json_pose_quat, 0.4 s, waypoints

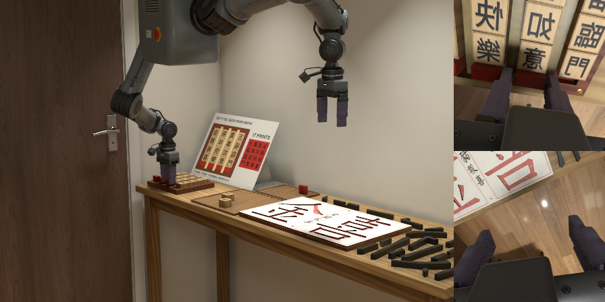R 325 -399 382, 0 0 -100, 0 -100 0, 94. L 106 462 44, 0 0 -100, 25 -97 0, 42. Base. Camera -797 -2146 692, 40 90 -19, 91 -41 -2
{"right": {"position": [0.325, -0.399, 0.382], "rotation": [0.000, 1.000, 0.000, 0.000], "gripper": 0.094}, "left": {"position": [0.106, 0.462, 0.044], "rotation": [0.001, -0.992, -0.125, 0.000], "gripper": 0.042}, "base": [0.000, 0.000, 0.000]}

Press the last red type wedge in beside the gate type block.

{"left": {"position": [0.108, 0.460, 0.061], "rotation": [0.002, -0.992, -0.125, 0.002], "gripper": 0.047}}
